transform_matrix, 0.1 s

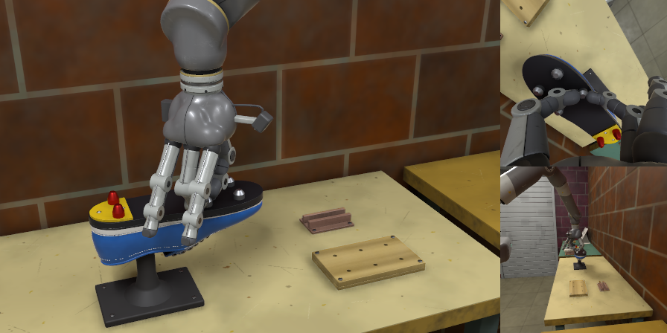R 602 245 177, 0 0 -100, -45 90 0, 10, tips 0 -18 158, 30 115 165, 0 15 160, -30 115 165. Base. Camera -113 767 626, 70 -59 -41, -65 -76 -1
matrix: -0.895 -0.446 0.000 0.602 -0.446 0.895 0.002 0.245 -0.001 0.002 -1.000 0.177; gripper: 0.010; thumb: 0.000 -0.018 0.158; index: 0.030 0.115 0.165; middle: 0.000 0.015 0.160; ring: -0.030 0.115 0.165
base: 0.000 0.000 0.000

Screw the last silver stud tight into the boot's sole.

matrix: -0.988 -0.156 0.001 0.603 -0.156 0.988 0.002 0.245 -0.001 0.002 -1.000 0.178; gripper: 0.000; thumb: 0.000 -0.010 0.154; index: 0.030 0.107 0.170; middle: 0.000 0.003 0.154; ring: -0.030 0.107 0.170
